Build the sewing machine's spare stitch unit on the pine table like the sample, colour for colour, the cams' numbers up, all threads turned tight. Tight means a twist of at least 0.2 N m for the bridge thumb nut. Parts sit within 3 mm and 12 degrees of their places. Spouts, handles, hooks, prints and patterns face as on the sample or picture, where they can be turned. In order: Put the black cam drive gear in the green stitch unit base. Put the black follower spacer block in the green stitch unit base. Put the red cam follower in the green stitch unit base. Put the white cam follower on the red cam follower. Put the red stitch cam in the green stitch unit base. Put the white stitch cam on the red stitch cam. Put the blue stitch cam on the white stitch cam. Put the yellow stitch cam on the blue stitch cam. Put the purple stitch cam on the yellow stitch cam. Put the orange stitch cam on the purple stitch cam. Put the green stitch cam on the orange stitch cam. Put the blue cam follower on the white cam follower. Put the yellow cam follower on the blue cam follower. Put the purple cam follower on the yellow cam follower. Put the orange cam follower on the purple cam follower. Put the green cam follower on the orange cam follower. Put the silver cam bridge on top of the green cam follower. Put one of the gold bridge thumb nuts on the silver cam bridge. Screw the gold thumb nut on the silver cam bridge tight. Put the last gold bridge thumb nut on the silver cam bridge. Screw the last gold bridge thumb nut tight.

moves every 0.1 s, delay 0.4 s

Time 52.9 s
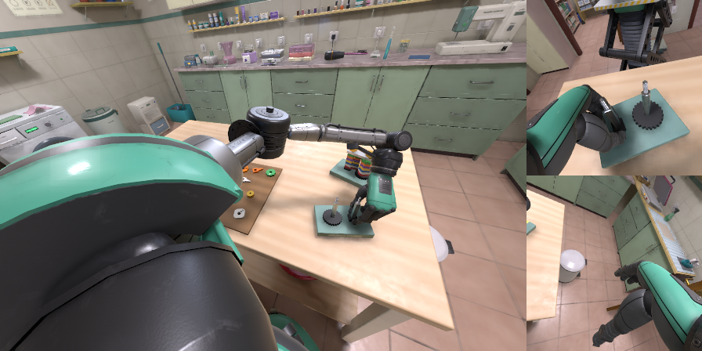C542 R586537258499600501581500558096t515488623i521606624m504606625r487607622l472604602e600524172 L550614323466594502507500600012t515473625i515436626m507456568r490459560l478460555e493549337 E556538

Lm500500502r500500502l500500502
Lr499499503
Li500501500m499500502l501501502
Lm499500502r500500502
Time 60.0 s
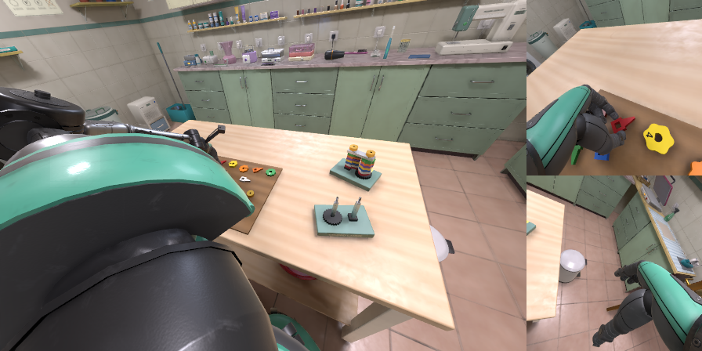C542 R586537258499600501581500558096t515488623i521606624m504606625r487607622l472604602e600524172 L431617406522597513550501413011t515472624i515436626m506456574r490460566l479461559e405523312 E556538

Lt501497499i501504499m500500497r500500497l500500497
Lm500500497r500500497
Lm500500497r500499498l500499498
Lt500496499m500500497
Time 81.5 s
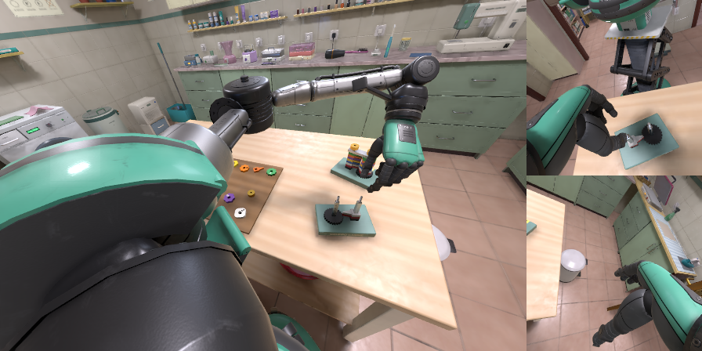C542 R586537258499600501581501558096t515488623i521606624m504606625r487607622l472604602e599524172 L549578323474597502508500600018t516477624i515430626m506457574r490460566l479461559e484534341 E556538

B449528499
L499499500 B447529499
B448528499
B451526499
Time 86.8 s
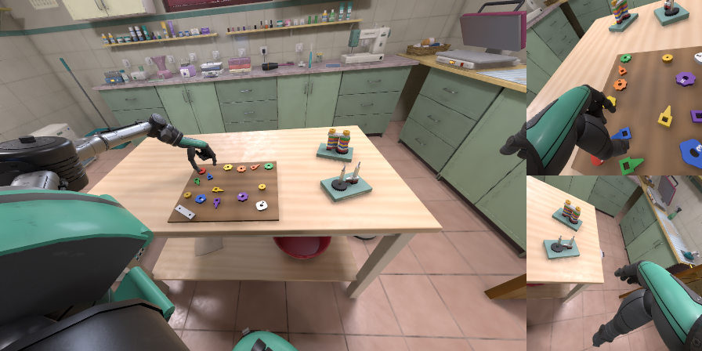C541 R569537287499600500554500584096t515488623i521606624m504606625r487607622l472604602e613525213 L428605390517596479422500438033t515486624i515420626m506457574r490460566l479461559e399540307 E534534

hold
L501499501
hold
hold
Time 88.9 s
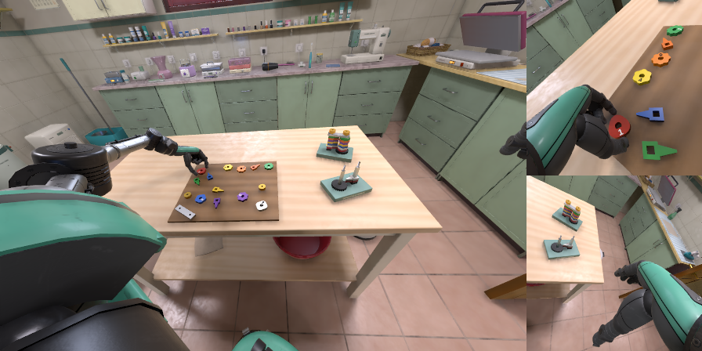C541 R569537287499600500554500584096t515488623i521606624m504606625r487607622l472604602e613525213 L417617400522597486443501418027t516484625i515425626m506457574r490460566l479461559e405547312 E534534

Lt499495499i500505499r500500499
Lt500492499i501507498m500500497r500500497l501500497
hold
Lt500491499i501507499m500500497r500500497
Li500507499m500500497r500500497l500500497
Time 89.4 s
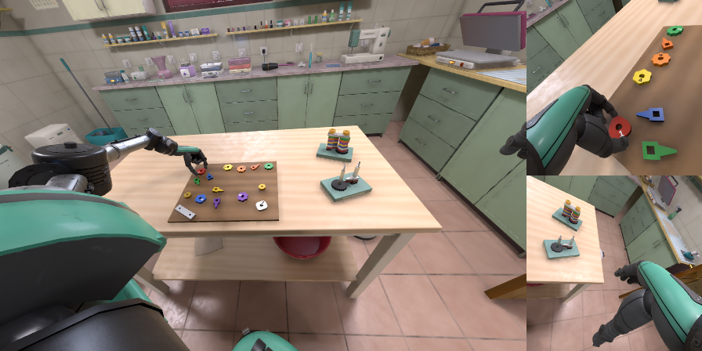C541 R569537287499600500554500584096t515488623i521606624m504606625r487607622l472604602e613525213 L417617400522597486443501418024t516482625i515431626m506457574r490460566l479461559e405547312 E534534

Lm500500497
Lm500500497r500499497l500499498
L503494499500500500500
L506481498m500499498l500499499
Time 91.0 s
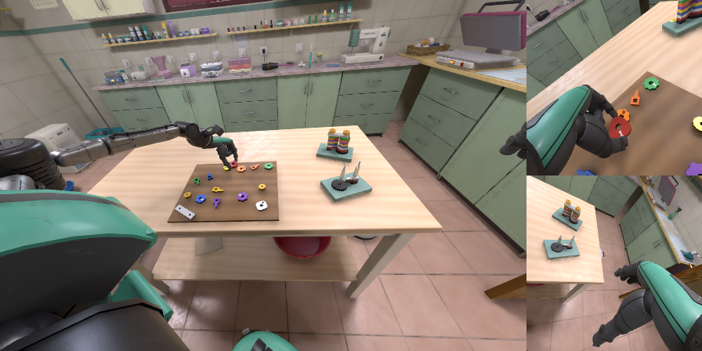C541 R569537287499600500554500584096t515488623i521606624m504606625r487607622l472604602e613525213 L461602390525597492467500405023t515481625i515432625m506456567r490458560l478460554e394538301 E534534

L561489483499488500500
L561488483500488500500
L561488483500488500500
L561488483500488500500
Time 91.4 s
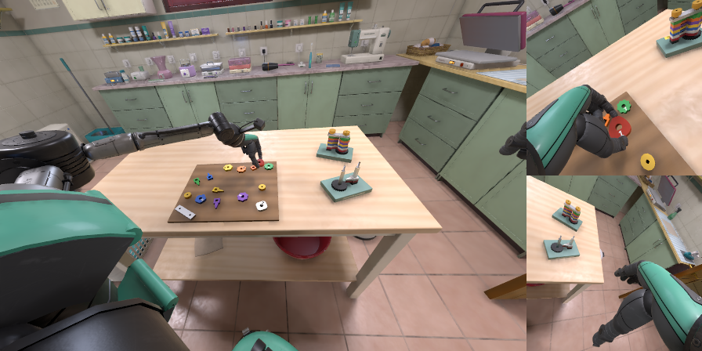C541 R569538287499600500554500584096t515488623i521606624m504606625r487607622l472604602e613525213 L487597383525597496484500401022t515481625i515432625m507456566r490458559l479460554e401539309 E534534

L561488483500488500500e558499521
L562487483500489500500e562497516
L561487483500489500500e565497511
L559489483500489500500t501493499i501507499e566497504
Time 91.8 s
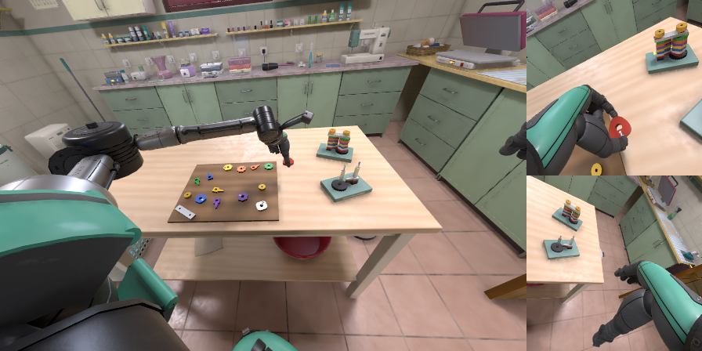C541 R569538287499600500554500584096t515488623i521606624m504606625r487607622l472604602e613525213 L514592376526597500502500400022t515481625i515432625m507456565r490458559l479460553e418541320 E534534

L552494485500490500500t501492499e560499499
L541501489501493500500e548501495
L526508492501495500500i501508498e531504495
L512504496i500507499
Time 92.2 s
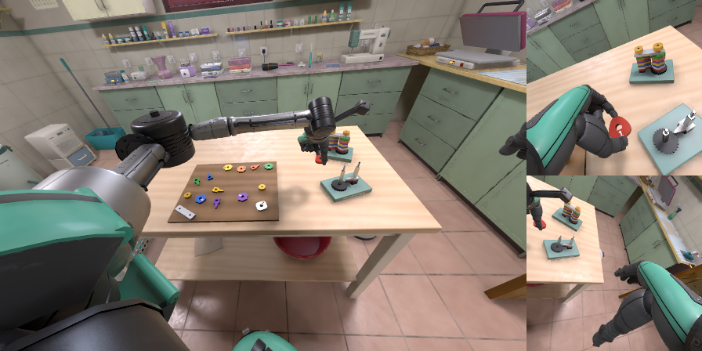C541 R569538287499600500554500584096t515488623i521606624m504606625r487607622l472604602e613524213 L540587370526597504519499402022t515481625i515432625m507456565r490458559l479460553e444541328 E534534

Lt500494499i500506499m500500501
Lm500500502r500500501l500500501
hold
hold
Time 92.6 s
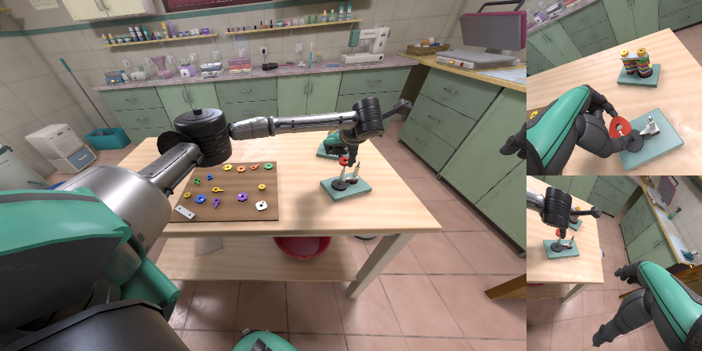C541 R569537287499600500554500584096t515488623i521606624m504606625r487607622l472604602e613525213 L555587366525597507529500404022t515481625i515432626m507456565r490458559l479460553e465541327 E534534

L500503500500501500500
L500507500
L500513500500501500500
L500517500
L500516499
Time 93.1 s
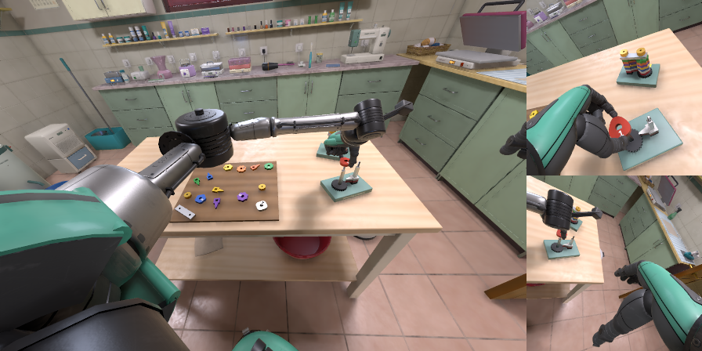C541 R569537287499600500554500584096t515488623i521606624m504606625r487607622l472604602e613525213 L555588365525597508529500404022t515481625i515431626m507456567r490458560l478460554e465541327 E534534

L500513500
L500515500
L500520500
L500521500
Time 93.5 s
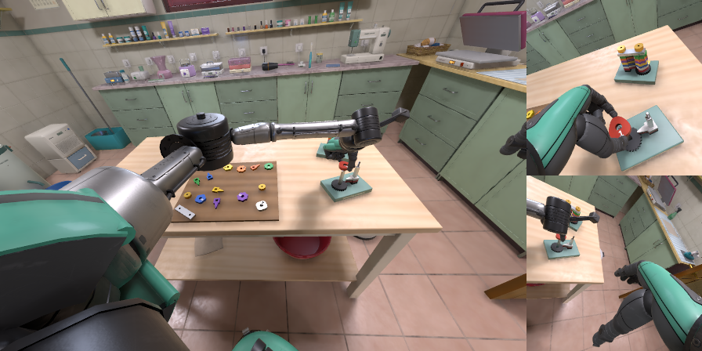C541 R569537287499600500554500584096t515488623i521606624m504606625r487607622l472604602e613525213 L556593366525597507527500404022t515481625i515431626m507456567r490458560l478460554e465544326 E534534

L500521500e502506498
L500521499e502505498
L499520499
L499515499
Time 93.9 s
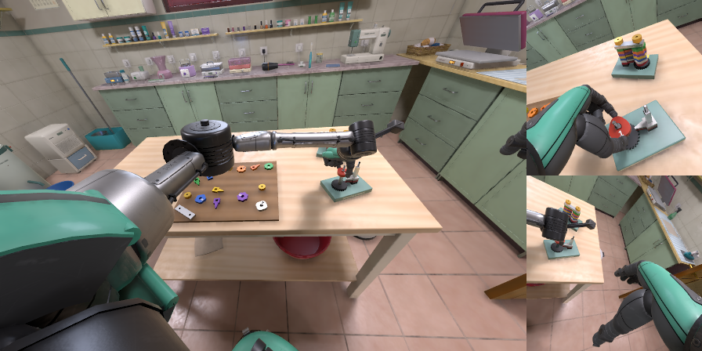C541 R569537287499600500554500584096t515488623i521606624m504606625r487607622l472604602e613525213 L556600366525597507527500404022t515481625i515431626m507456567r490458560l478460554e466547326 E534534

L500507500t500496500i501505499m500500501
L500502500t500499500i500502500m500500501
Lt500501500i500499500m500500499
Lt500501500i500498500m500500499
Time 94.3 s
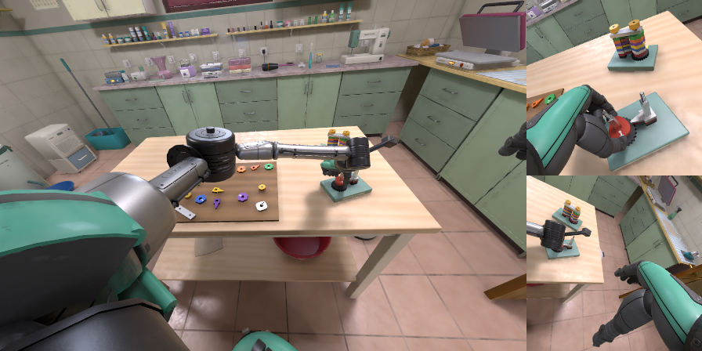C541 R569538287499600500554500584096t515488623i521606624m504606625r487607622l472604602e613525213 L556609366525597507527500404022t515481625i515431626m507456567r490458560l478460554e467550325 E534534

L500500500t500502500i500498500
Lt500502500i500498500
Lt500505500i500493500m500500502r500500501l500500501
Li500492500m500500504r500500502l500501502
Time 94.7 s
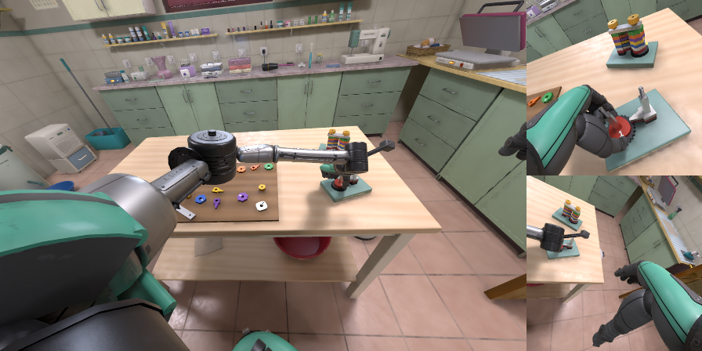C541 R569538287499600500554500584096t515488623i521606624m504606625r487607622l472604602e613525213 L556611366525597507527500404024t515482625i515430626m507456567r490458560l478460554e467551325 E534534

Lt500501499i500494499m500500506r500500503l501502503
Lt500498499i500498499l501501503
Lt500498500m500500503r500500502
Lr500500502l500500502
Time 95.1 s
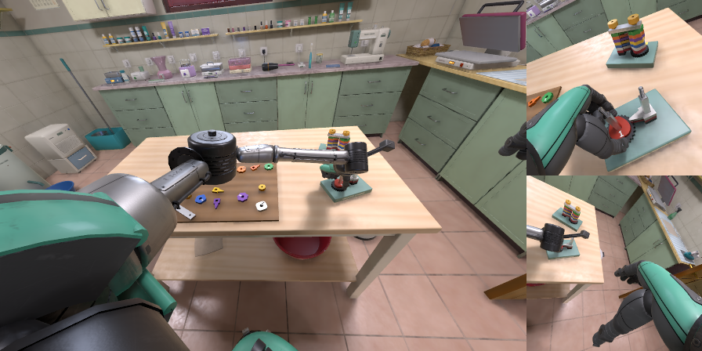C541 R569538287499600500554500584096t515488623i521606624m504606625r487607622l472604602e613525213 L556611366525597507527500404028t515485625i515427626m507456567r490458560l478460555e467551325 E534534

hold
hold
L500485500m500500501r500501501
L499470500500501500500
L497458499500504500500r500501501
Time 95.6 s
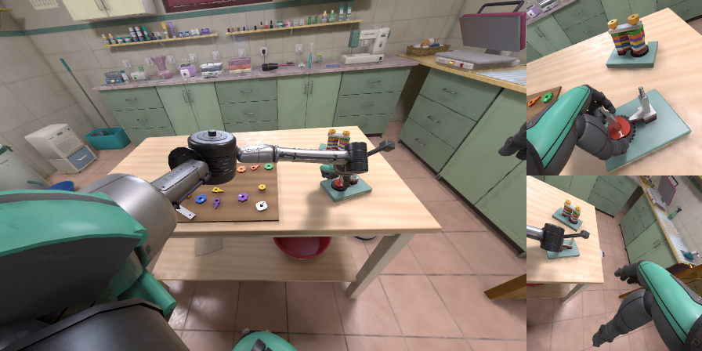C541 R569538287499600500554500584096t515488623i521606624m504606625r487607622l472604602e613525213 L556611366525597507527500404031t515485624i515421625m507456573r490459564l478461559e467551325 E534534

L493457499500508500500e483480507
L486472498499517500500e469485507
L479492497499526500500e456494505
L476503496500529500500
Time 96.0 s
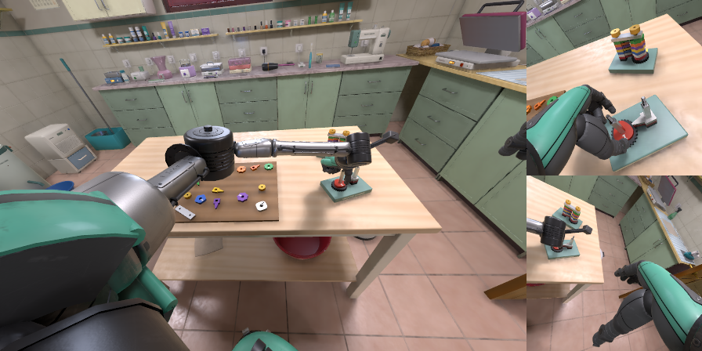C541 R569538287499600500554500584096t515488623i521606624m504606625r487607622l472604602e613525213 L555603366525597507526500403031t515485625i515421625m507456574r490459565l478461559e466549325 E534534

L475506496500530500500
L477507496500530500500
L477506496500530500500
L477506496499530500500
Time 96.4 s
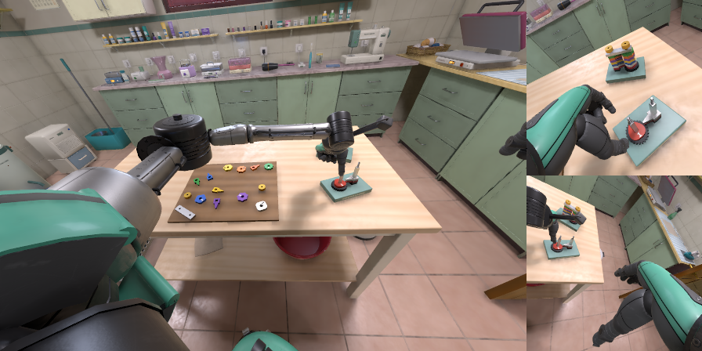C541 R569538287499600500554500584096t515488623i521606624m504606625r487607622l472604602e613525213 L549594364526597499498500400031t515485625i515421625m507456574r490460566l478461559e453544328 E534534

L477506496499530500500
L477506497500530499500
L477505497500530499500
L477506496500530500500
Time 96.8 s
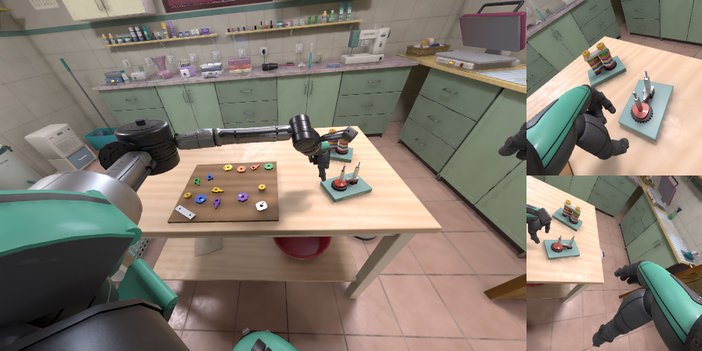C541 R569538287499600500554500584096t515488623i521606624m504606625r487607622l472604602e613525213 L539597362523597489455500411031t515485625i515421625m507456574r490460566l478461559e435544326 E534534

L478506496500530500500
L478506495500530500500e496502498
L478506495500530500500
L478505495500530500500
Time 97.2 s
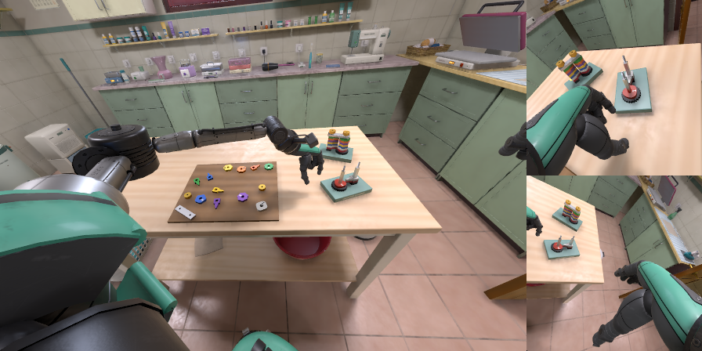C541 R569538287499600500554500584096t515488623i521606624m504606625r487607622l472604602e613525213 L529599360516597480421500439031t515485625i515421625m507456574r490460566l478461559e425544323 E534534

L478506494499531500500
L478506495500531500500
L478506495500530501500
L478506494500530501500
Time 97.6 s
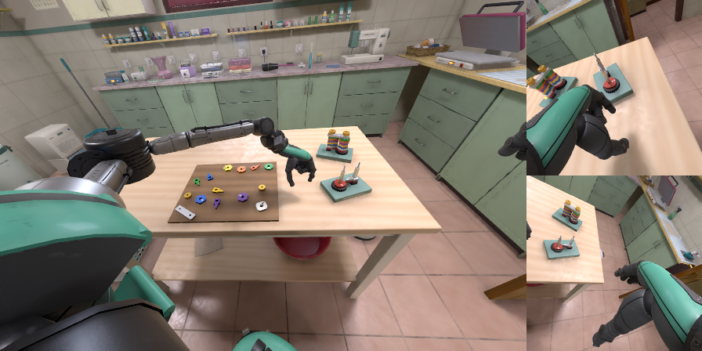C541 R569538287499600500554500584096t515488623i521606624m504606625r487607622l472604602e613525213 L519602358506597475403500478031t515485625i515421625m507456574r490460566l478461559e422546322 E534534

L478506494500530500500
L478506494500530500500e512500504
L478506495500530501500
L478506495500530501500
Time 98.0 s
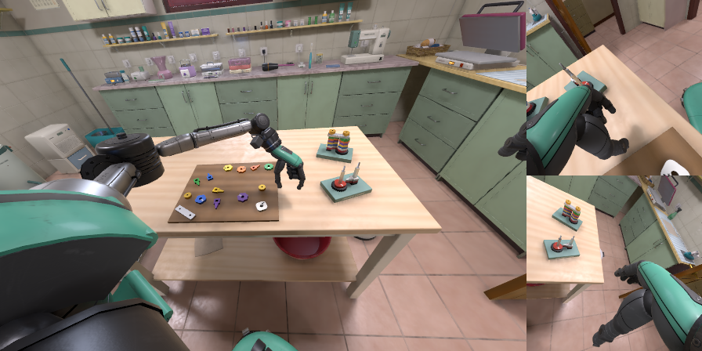C541 R569538287499600500554500584096t515488623i521606624m504606625r487607622l472604602e613525213 L509605355494597475403500522031t515485625i515421625m507456574r490460566l478461559e425549322 E534534

L477506494500530500500
L478505494500529500500
L479505495500527501500
L483504495500523501500
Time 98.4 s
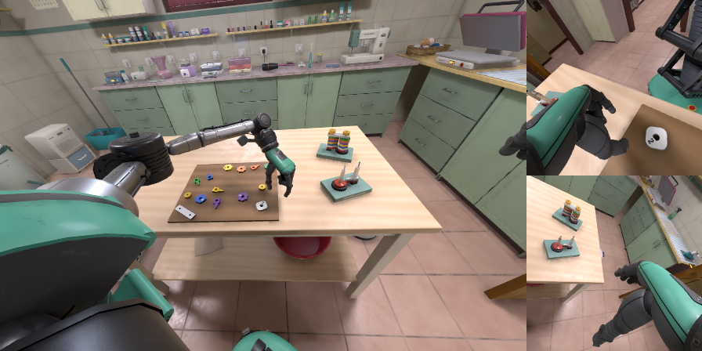C541 R569538287499600500554500584096t515488623i521606624m504606625r487607622l472604602e613525213 L499607353484597479422501562031t515485625i515421625m507456574r490460566l478461559e430549324 E534534

L487504496500517501500
L493502498500510501500
hold
hold
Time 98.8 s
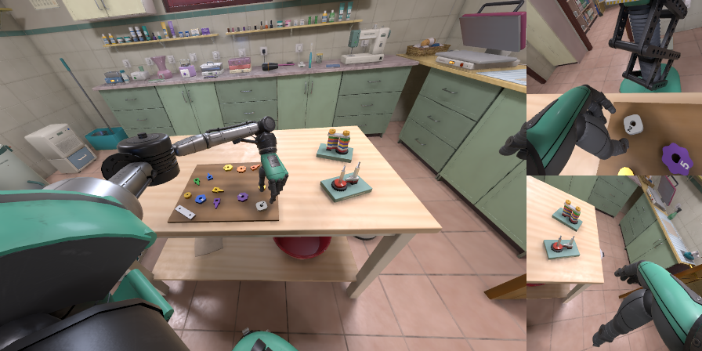C541 R569538287499600500554500584096t515488623i521606624m504606625r487607622l472604602e613525213 L490609350478597487453501588031t515485625i515421625m507456574r490460566l478461559e433550325 E534534

hold
L498506495e495498499
L497512490
L497515492
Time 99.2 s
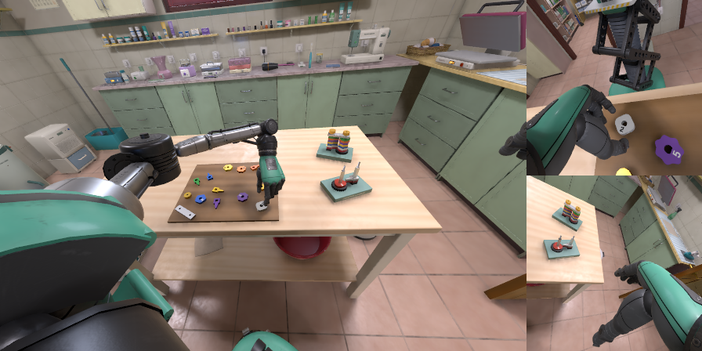C541 R569538287499600500554500584096t515488623i521606624m504606625r487607622l472604602e613525213 L487610350476596490465501594031t515485625i515421625m507456574r490460566l478461559e434551325 E534534

L498514496
L499511498
L500507499
hold
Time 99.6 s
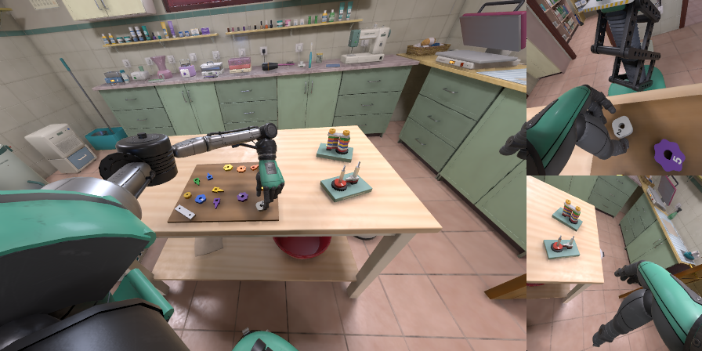C541 R569538287499600500554500584096t515488623i521606624m504606625r487607622l472604602e613525213 L487613347476596490464500593031t515485625i515421625m507456574r490460566l478461559e432550324 E534534

hold
Lt499497500i500503500
Lt499495500i500505500
hold
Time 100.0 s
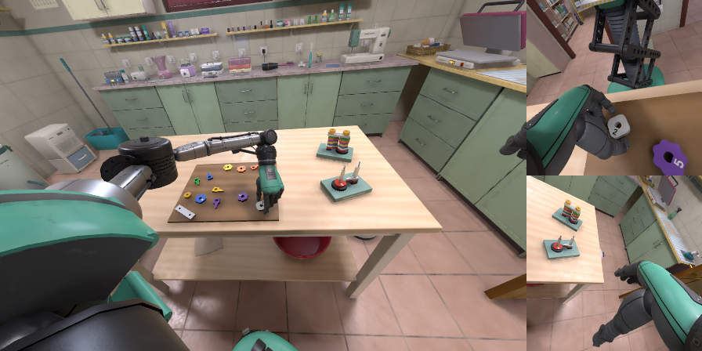C541 R569537287499600500554500584096t515488623i521606624m504606625r487607622l472604602e613525213 L486617347476596490464500593031t515485625i515421625m507456574r490460566l478461559e432552324 E534534

Lt499495500i500505500
Lt499495500i500505500
hold
Lt499494499i500505500
Li500505500
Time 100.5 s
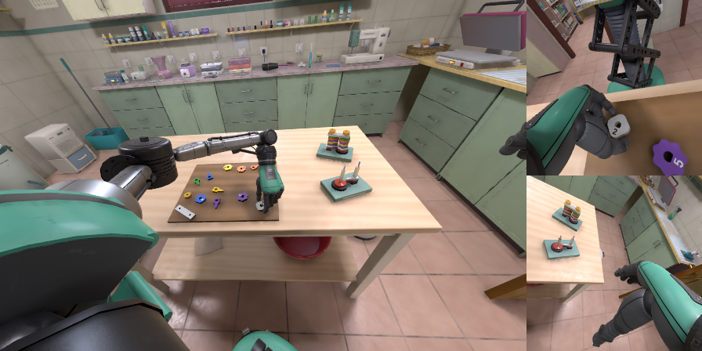C541 R569538287499600500554500584096t515488623i521606624m504606625r487607622l472604602e613525213 L486617347476597491464500593028t515484625i515425625m507456574r490460566l478461559e432552324 E534534

Lt500494500
Lt500497499i501502499
Lt500493499i501506499m500500497r500500498l501499498
Lr500500497
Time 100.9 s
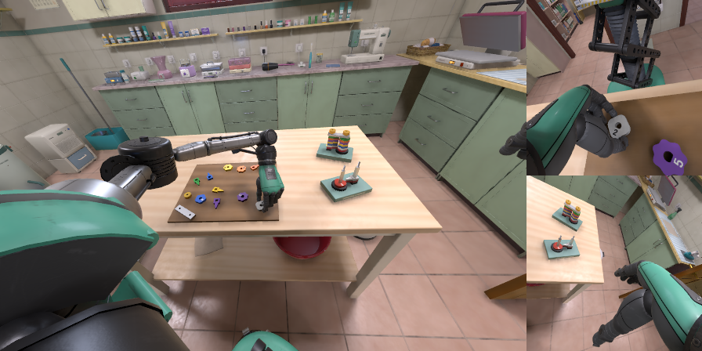C541 R569537287499600500554500584096t515488623i521606624m504606625r487607622l472604602e613525213 L486617347476597491464500593023t515481625i515430625m507456574r490460566l478461559e432552324 E534534

Lt500492499m500500497l501499497
Li500506499m500500497r500500497
Lm500500497r500500497l500500498
Lm500500497l500500498
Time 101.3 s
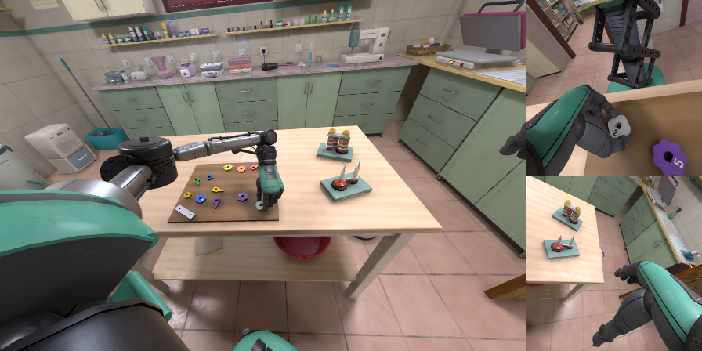C541 R569537287499600500554500584096t515488623i521606624m504606625r487607622l472604602e613525213 L486617347476597491464500593021t515480624i515432625m507456573r490460565l479461558e432552324 E534534

Lm500500497r500499497l500500498
L500499500
L502488500500497500500m500499498l500499498
L504477501500493499500i501505499r500499499l500499499
L509477503500485499500t501494499i501504499r500499500
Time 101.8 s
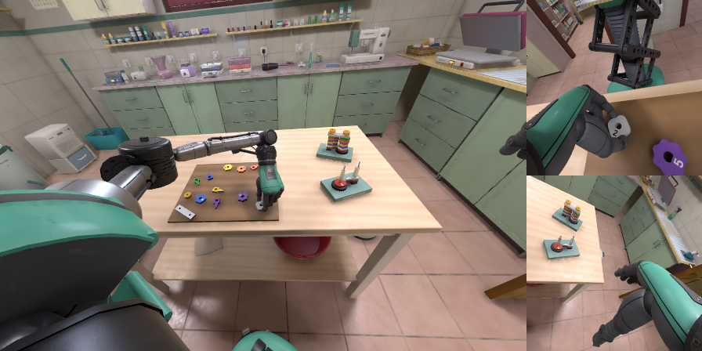C541 R569537287499600500554500584096t515488623i521606624m504606625r487607622l472604602e613525213 L486617347476597491464500593020t515480624i515433625m507456569r490460561l479460555e432552324 E534534

L513484504500477500500m500501501r500500501l501500501
L516490505500473500500
L517492505500471500500t500495500m500501502e490495498
L518492505500470500500e488494497
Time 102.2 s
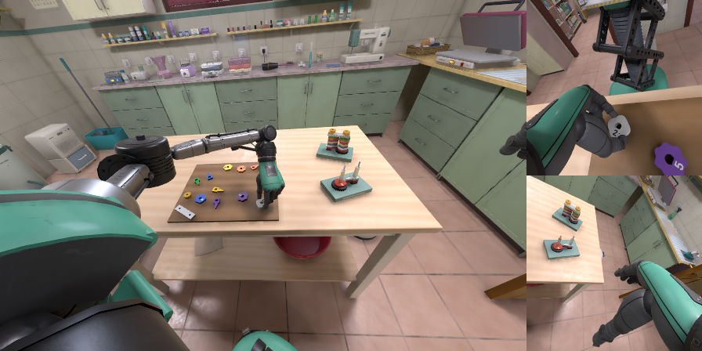C541 R569537287499600500554500584096t515488623i521606624m504606625r487607622l472604602e613525213 L487613347477597489460500592021t515479624i515432626m507455566r490459559l478459553e431551324 E534534

L517491505500471500500e486495496
L517492505500471500500
L517492505500470499500t501494499i501506499l500500501
L517492505501470499500i501507499m500499499
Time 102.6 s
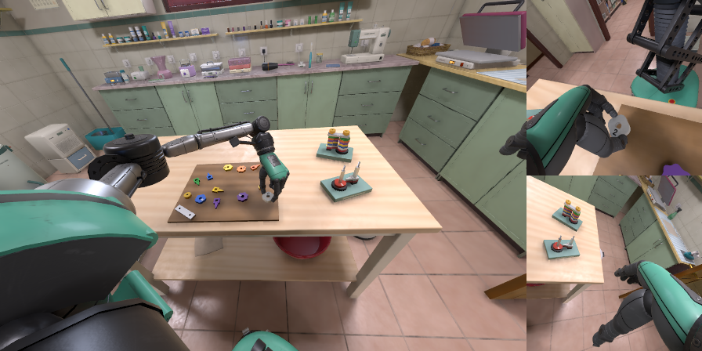C541 R569538287499600500554500584096t515488623i521606624m504606625r487607622l472604602e613525213 L494608349482597481429500570020t515479624i515432626m507456567r490459560l479459554e427549323 E534534

L516492505501471500500t501492498i501509498l500500499
L517492504500471500500m500499498r500499499
L517492504500470499500t500493499i501507499
L517493504500470499500
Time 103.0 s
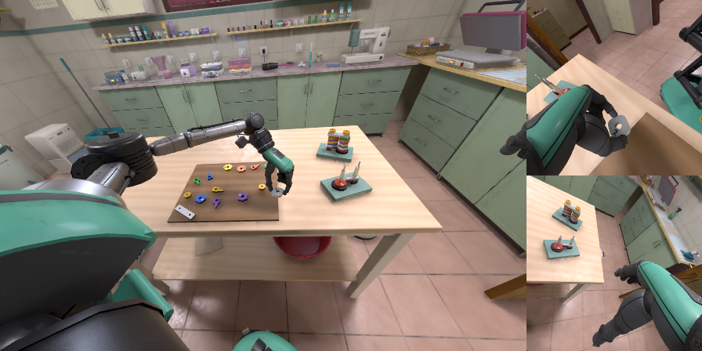C541 R569537287499600500554500584096t515488623i521606624m504606625r487607622l472604602e613525213 L502604351491596475406500534020t515479625i515432626m507457568r490459560l479459554e421548321 E534534

L517492504500470500500m500501501e493491497
L517492503500471500500r500501501l500500501e496490499
L518491503500471500500i500507498
L518492503500470500500t500492499i500508498
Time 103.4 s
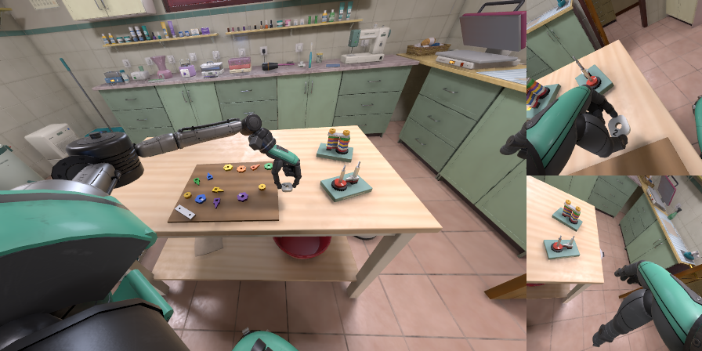C541 R569537287499600500554500584096t515488623i521606624m504606625r487607622l472604602e613525213 L509601353502597474400500490020t516479624i515432626m507455566r490458559l478459553e416546319 E534534

L518491504500470500500m499499499r500500499l501500499
L517492504500470500500
L517492504500470500500r500499499
L518492503501470500500t501491498
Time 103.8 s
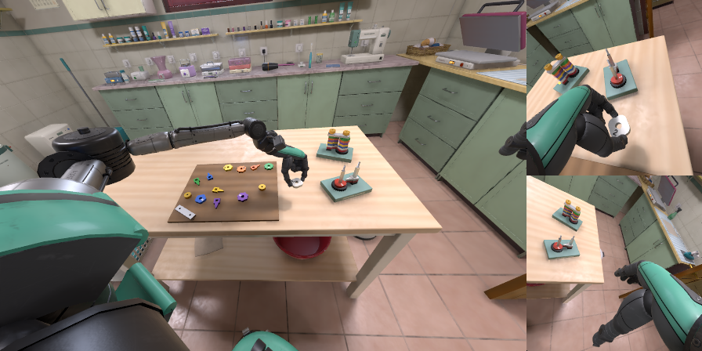C541 R569538287499600500554500584096t515488623i521606624m504606625r487607622l472604602e613525213 L517598355513597478414500449020t515479625i515432626m507456567r490459560l478459554e414543318 E534534

L519492503501470500500
L519492503500470500500
L518492504500469500500e536498511
L518492504500470500500
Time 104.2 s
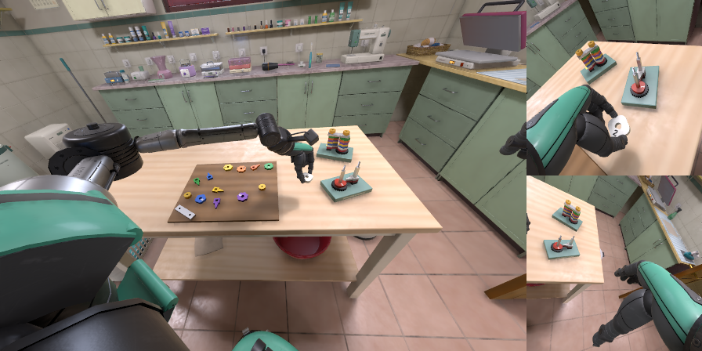C541 R569537287499600500554500584096t515488623i521606624m504606625r487607622l472604602e613525213 L525594357521597485444500417020t515479625i515432626m506455566r490458559l479459553e419542321 E534534

L519492503500470500500
L519493503500470500500
L519492503500470500500
L519492503500470500500e550496499
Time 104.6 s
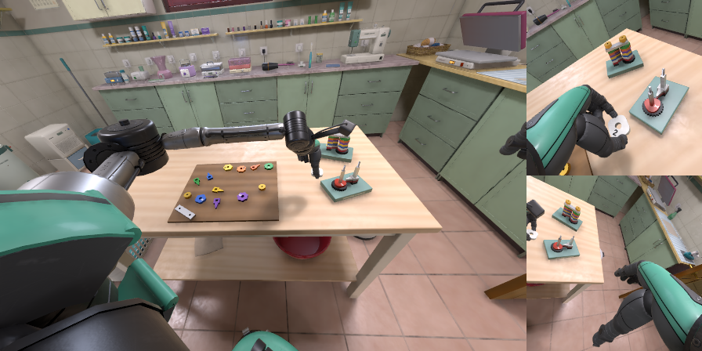C541 R569537287499600500554500584096t515488623i521606624m504606625r487607622l472604602e613525213 L533591359526597496485500401020t515479624i515432626m506455566r490458559l479459553e431543325 E534534

L519493503500471501500
L519494503500471501500
L519496503500471500500t500493499i501507498
L519498503500472500500t500492499i501508498
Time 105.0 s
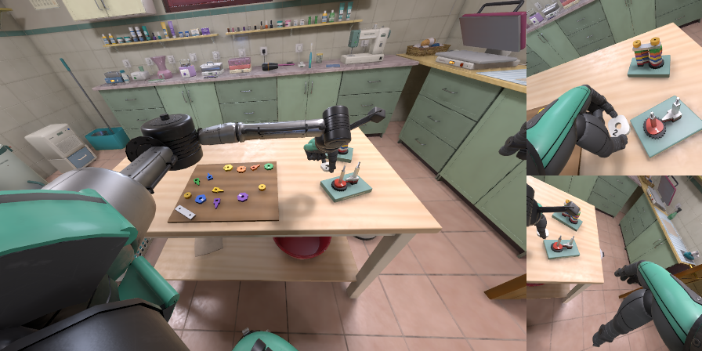C541 R569538287499600500554500584096t515488623i521606624m504606625r487607622l472604602e613525213 L541588361525596507529500404020t515479624i515432626m506455566r490458559l479459553e450543328 E534534

L517501503500473500500
L514505503501477500500
L511509502501483500500
L505507501501491500500
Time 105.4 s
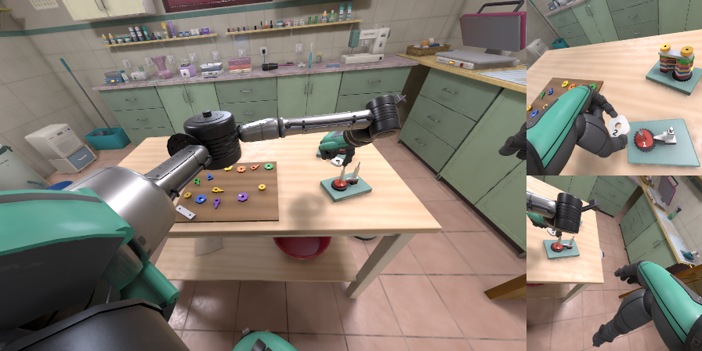C541 R569538287499600500554500584096t515488623i521606624m504606625r487607622l472604602e613525213 L549585363520597516567499425020t515479624i515432626m506455566r490458559l479459553e472542325 E534534

L501502501500497500500
Lt500493499i501507499
Lt500494499i501506499l500500501
Lm500501501r500501501
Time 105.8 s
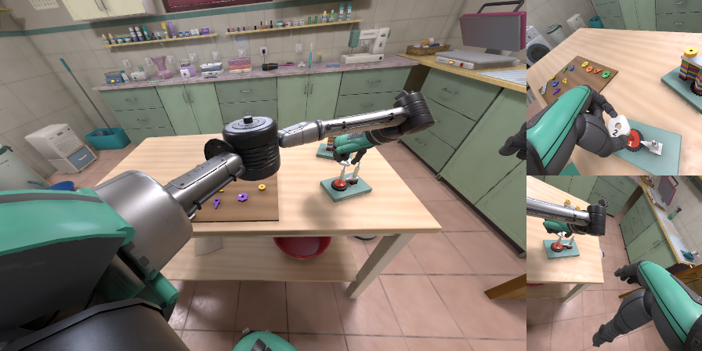C541 R569538287499600500554500584096t515488623i521606624m504606625r487607622l472604602e613525213 L555588364513597522588500452020t515479625i515432625m506455566r490458559l479459553e490543316 E534534

Lm500501502
L500501500l500500501
L500504499501501500500
L500509499500502500500
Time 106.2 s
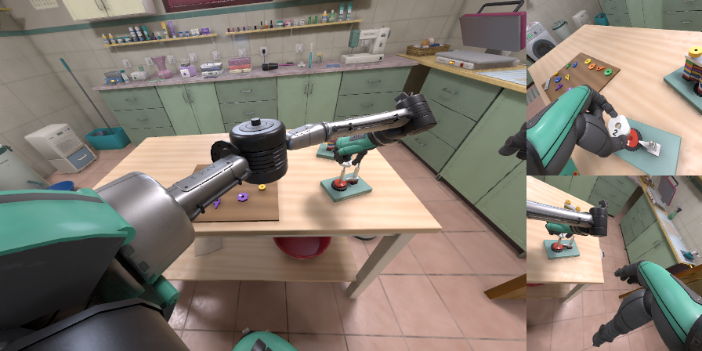C541 R569538287499600500554500584096t515488623i521606624m504606625r487607622l472604602e613525213 L555588364512597522589499454020t515479625i515432626m506455566r490458559l479459553e492543315 E534534

L499515500500501500500
L499517500
L500515500e500503499
L500515500
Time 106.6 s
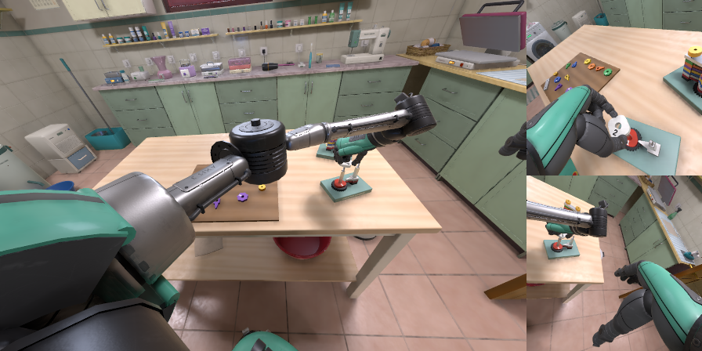C541 R569538287499600500554500584096t515488623i521606624m504606625r487607622l472604602e613525213 L556589364512597523589500454020t515479625i515432626m506457567r490459560l479459554e492543315 E534534

L500520500
L500525499
L500527499
L500522500
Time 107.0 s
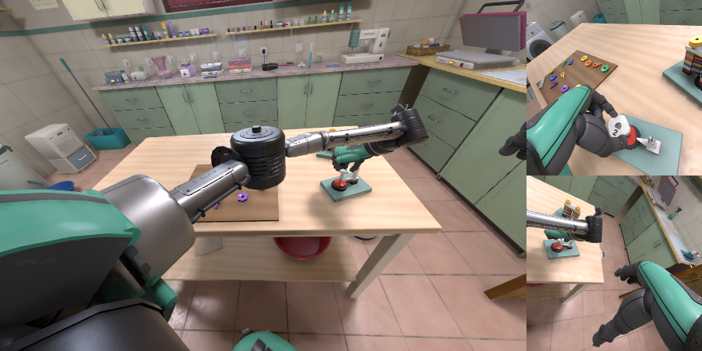C541 R569538287499600500554500584096t515488623i521606624m504606625r487607622l472604602e613525213 L555596364512597522588500453020t515479625i515432626m506457568r490459560l478459554e492546315 E534534

L500513500
L500505500t500497500i500503500
Lt501500500i500501500
Lt500501500i500499500
